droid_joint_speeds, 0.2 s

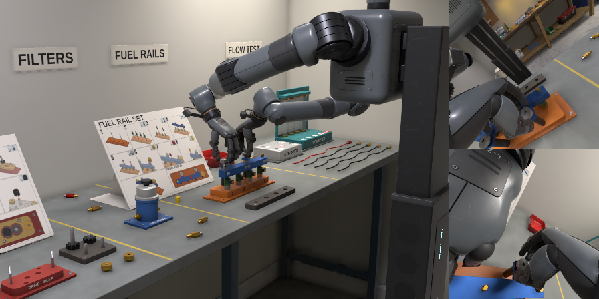R joints 31 27 -63 103 3 -92 93, 529 -48 123, 1 -1 -100, 92 -40 1, 28, tips 16 24 124, 26 69 125, 6 69 125, -13 41 60. L joints 64 24 -68 62 99 -103 -128, 529 79 124, 1 0 -100, 100 5 1, 28, tips 17 -24 124, 26 -69 125, 6 -69 125, -13 -41 62. Torso joints 827. Base. Camera -552 1517 544, 59 -78 -21, -80 -60 0

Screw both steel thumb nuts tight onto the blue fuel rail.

[0.07, 0.84, -0.15, 0.47, 0.52, 1.52, -1.46, 0.70, 0.000, 0.000, 0.000, 0.000, 0.000, 0.000, 0.000, 0.000, 0.000, 0.000, -0.001, 0.009, -0.42, 0.57, 0.43, 0.59, 0.28, 0.85, 1.66, 0.70, 0.000, 0.000, 0.000, 0.000, 0.000, 0.000, 0.000, 0.000, 0.000, 0.001, -0.001, 0.013, 0.002, 0.000, 0.000, 0.00]
